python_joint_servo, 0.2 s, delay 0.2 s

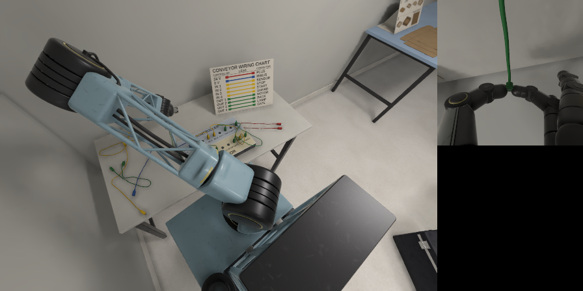R joints -32 57 -38 114 -26 -22 -19, 805 -40 129, 60 -19 -78, 40 91 8, 6, tips 0 -17 156, 30 102 173, 0 12 159, -30 96 176. Torso joints 633. Base. Head -37 58. Camera -5 162 971, 43 -32 -85, -60 -80 0
arm.servo_j([-0.561, 1.001, -0.667, 1.998, -0.446, -0.386, -0.335])
arm.gripper.move(0.006)
arm.move_thumb(0.000, -0.017, 0.156)
arm.move_index(0.030, 0.102, 0.173)
arm.move_middle(0.000, 0.012, 0.159)
arm.move_ring(-0.030, 0.096, 0.176)
torso.move(0.633)
base.move(0.000, 0.000, 0.000)
head.move(-0.646, 1.009)

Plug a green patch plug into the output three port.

arm.servo_j([-0.329, 0.841, -0.452, 1.978, -0.662, -0.156, -0.277])
arm.gripper.move(0.000)
arm.move_thumb(0.000, -0.005, 0.149)
arm.move_index(0.030, 0.097, 0.176)
arm.move_middle(0.000, -0.008, 0.147)
arm.move_ring(-0.030, 0.095, 0.176)
